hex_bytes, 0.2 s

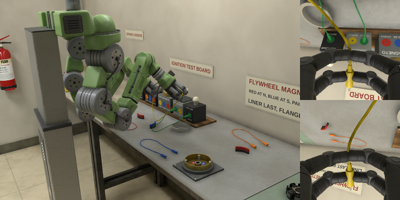R 134 445 1415, 68 73 -2, -27 28 92, 0, tips 17 -5 129, 18 3 129, -18 10 128, -18 -11 128. L 13 494 1657, 65 73 20, -41 11 91, 0, tips 18 5 130, 18 -5 130, -18 -10 129, -18 10 129. Base. Camera 673, -2 30 95, 100 5 0

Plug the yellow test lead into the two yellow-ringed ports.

7FD8267E98087FD7FAFFF8008008008008008008008008008008008008048297FC8087FE7F9FFF8008008008008008008008008008008008007D69218E0
